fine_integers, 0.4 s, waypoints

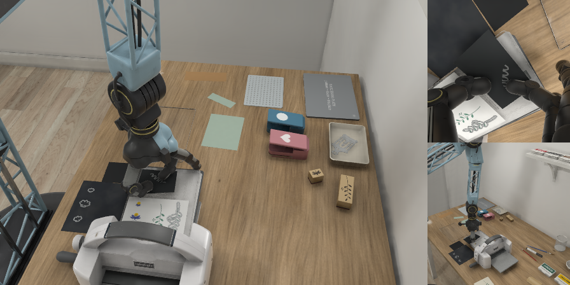R 498 -50 818, 1 2 -100, 59 81 2, 22, tips 0 -24 157, 30 98 174, 0 21 159, -30 104 172. Camera 735 -637 1557, -12 70 -70, 99 15 -1
49759,-5037,81789,9698,29870,342,2159,0,-2372,15677,3034,9834,17443,0,2117,15876,-3034,10403,17153

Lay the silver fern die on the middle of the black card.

49841,-4969,82109,9693,29907,313,2343,0,-2525,15723,3034,11404,16558,0,2318,15919,-3034,11251,16689
